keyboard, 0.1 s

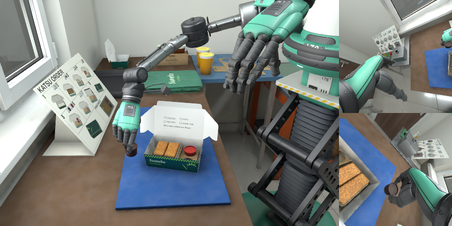R -137 471 654, -19 98 2, -1 2 -100, 22, tips 15 21 124, 15 71 125, 6 44 67, -10 41 59, -22 41 53. L 153 170 446, 0 100 0, 86 0 51, 96, tips 15 12 123, 21 -106 124, 4 -106 125, -13 -107 122, -28 -104 102. Base. Camera 568, -1 48 88, 100 3 0

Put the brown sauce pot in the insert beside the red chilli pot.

R> d4 r7 w1 q4 x15
